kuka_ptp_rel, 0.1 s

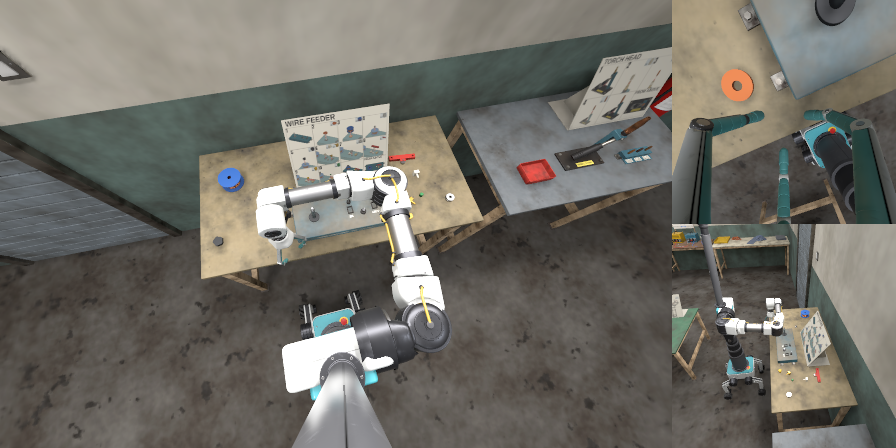R joints 91 12 -90 102 -94 90 56, 406 102 43, 0 0 -100, -84 -54 0, 70, tips 0 -41 200, 36 20 200, -36 20 200. Torso joints 276. Base. Camera 119 -17 975, 35 -8 -93, -24 -97 0

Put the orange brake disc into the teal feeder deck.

PTP_REL {A1 0.77, A2 -0.40, A3 0.42, A4 -1.11, A5 0.60, A6 0.46, A7 -5.85}
GRIP(70.0)
